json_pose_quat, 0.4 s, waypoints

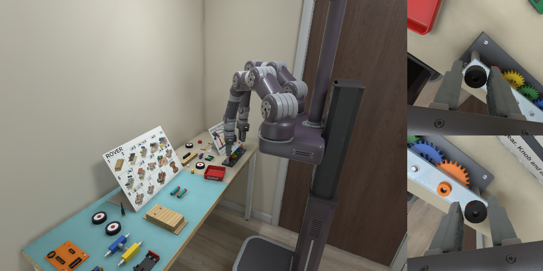R 374 -358 92, 0 0 -100, 73 -69 0, 33. L 376 -117 92, 0 0 -100, 50 -87 0, 33. Base. Camera -63 960 684, 46 -80 -38, -87 -49 -1
{"right": {"position": [0.374, -0.358, 0.092], "rotation": [0.003, 0.918, 0.396, 0.000], "gripper": 0.033}, "left": {"position": [0.376, -0.117, 0.092], "rotation": [0.002, 0.966, 0.257, 0.000], "gripper": 0.033}, "base": [0.000, 0.000, 0.000]}

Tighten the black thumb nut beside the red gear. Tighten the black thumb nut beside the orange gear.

{"right": {"rotation": [0.002, 0.655, 0.755, -0.002]}, "left": {"position": [0.376, -0.118, 0.092], "rotation": [0.001, 0.759, 0.651, 0.000]}}
